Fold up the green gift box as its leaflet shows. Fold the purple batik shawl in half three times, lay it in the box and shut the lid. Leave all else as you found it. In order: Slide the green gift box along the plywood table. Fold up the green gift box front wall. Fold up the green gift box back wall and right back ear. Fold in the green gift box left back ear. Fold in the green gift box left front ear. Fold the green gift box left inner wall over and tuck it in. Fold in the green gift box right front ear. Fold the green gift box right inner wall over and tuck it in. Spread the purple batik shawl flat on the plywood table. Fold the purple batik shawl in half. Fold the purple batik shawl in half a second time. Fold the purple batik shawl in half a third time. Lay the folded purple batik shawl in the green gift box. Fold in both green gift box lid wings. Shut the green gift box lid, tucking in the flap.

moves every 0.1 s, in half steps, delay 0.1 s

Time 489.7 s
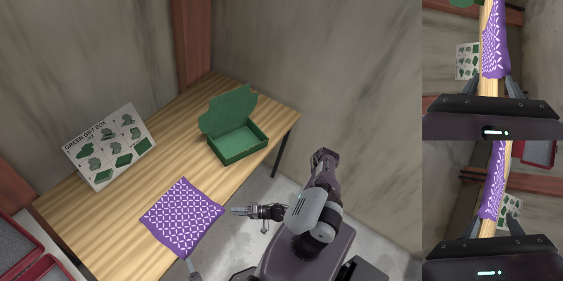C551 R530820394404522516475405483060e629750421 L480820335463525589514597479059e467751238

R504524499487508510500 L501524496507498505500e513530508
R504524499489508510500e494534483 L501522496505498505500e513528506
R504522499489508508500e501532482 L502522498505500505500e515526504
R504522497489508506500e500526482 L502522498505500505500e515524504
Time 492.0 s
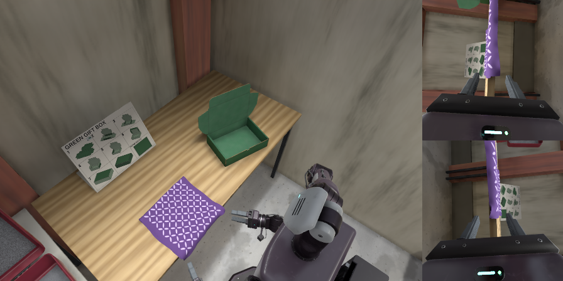C551 R529829394404506526495400502060e626769409 L480831335458504590502600496059e480771242

R488500502506506517500e497538464 L492508517520494511500e545548516
R484500504505506520500e498540458 L491506519519496509500e541544521
R482502504505506520500e494540456 L489502524517496508500e539536519
R481502507506504515500e489532463 L484498529513498506500e532528516
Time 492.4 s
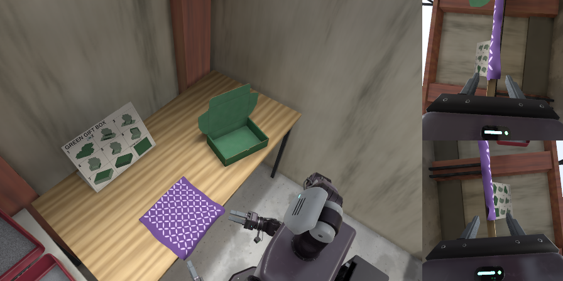C551 R527829395405493529507400498060e625776403 L478832339455489589495599509059e487779246

R481500507504502512500e488522473 L480498531509500505500e522518513
R479498509503502510500e487516482 L478496531506500503500e513512508
R477498509503500506500e490514487 L482494529e508508503
R479498507503500506500e492510489 L485490524502500502500e504504501
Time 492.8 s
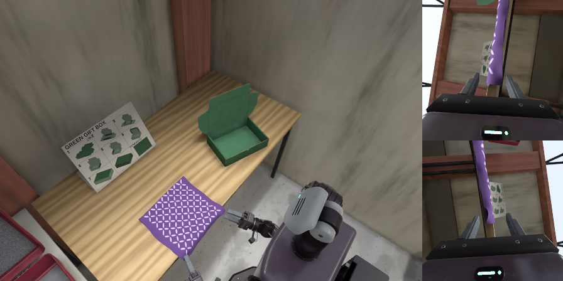C551 R522829397407482531517402494060e622781397 L474831346455480587491598517059e492783249

R483498506e492510489 L489490520e502502502
R490500503500500502500e499504492 L497494506e503500495
R496500501e505502495 L505496493e505498489
R498496500e508500497 L512496488e506498485
